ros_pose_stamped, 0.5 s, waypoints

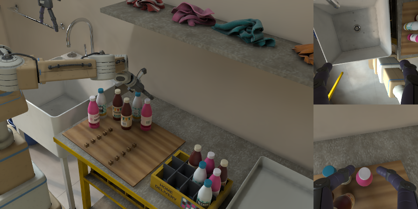R 642 -277 226, 67 -9 -74, -13 -99 0, 41, tips 0 -29 146, 0 28 147. L 454 281 454, 0 0 -100, 0 -100 0, 126, tips 0 75 146, 0 -74 147. Base. Camera -252 -1133 1051, 61 54 -58, 70 -71 7
right_pose: {position: {x: 0.6418, y: -0.2766, z: 0.2263}, orientation: {x: 0.931, y: -0.060, z: 0.359, w: 0.024}}
right_gripper: {position: 0.0406}
right_thumb: {thumb_x: 0.0000, thumb_y: -0.0290, thumb_z: 0.1459}
right_index: {index_x: 0.0000, index_y: 0.0282, index_z: 0.1466}
left_pose: {position: {x: 0.4539, y: 0.2806, z: 0.4541}, orientation: {x: -1.000, y: 0.001, z: 0.001, w: 0.000}}
left_gripper: {position: 0.1261}
left_thumb: {thumb_x: 0.0000, thumb_y: 0.0746, thumb_z: 0.1460}
left_index: {index_x: 0.0000, index_y: -0.0740, index_z: 0.1466}
base: {forward: 0.0000, left: 0.0000, turn_left: 0.000}

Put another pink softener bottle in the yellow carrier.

right_pose: {position: {x: 0.6414, y: -0.2754, z: 0.1935}, orientation: {x: 0.931, y: -0.060, z: 0.359, w: 0.024}}
right_gripper: {position: 0.0316}
right_thumb: {thumb_x: 0.0000, thumb_y: -0.0240, thumb_z: 0.1459}
right_index: {index_x: 0.0000, index_y: 0.0232, index_z: 0.1466}
left_pose: {position: {x: 0.4539, y: 0.2799, z: 0.4542}, orientation: {x: -1.000, y: 0.001, z: 0.001, w: 0.000}}
base: {forward: 0.0000, left: -0.0001, turn_left: 0.000}
